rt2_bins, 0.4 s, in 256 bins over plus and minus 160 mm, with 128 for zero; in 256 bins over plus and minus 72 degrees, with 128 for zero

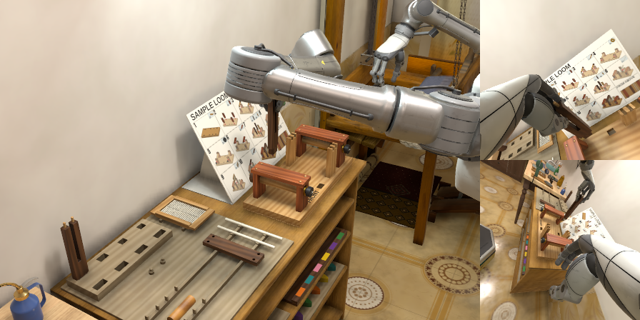R 648 -269 1003, 0 0 -100, 12 99 0, 43, tips 14 21 134, 25 80 136, 7 80 135, -11 43 71. L 659 202 1040, 7 3 -100, -92 -39 -8, 10, tips 16 -37 134, 25 -64 135, 6 -63 135, -11 -47 60. Base. Camera -424 1069 1678, 71 -49 -51, -58 -81 -2

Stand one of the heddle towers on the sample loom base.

0 128 128 128 128 128 128 149 128 128 128 128 128 128 128 128 128 128 128 128 147 92 75 128 128 128 255 127 128 128 128 128 128 128 128 128 128 128 128 128 128 128
